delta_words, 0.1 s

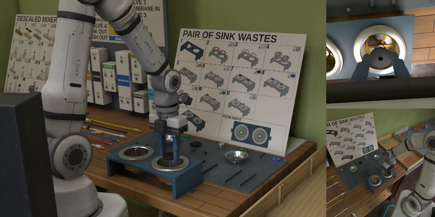R -6 516 1229, 1 100 0, 77 0 -64, 40. Camera 618, -1 29 96, 100 5 0

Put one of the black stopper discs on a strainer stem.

R down 5 away 1 close 6
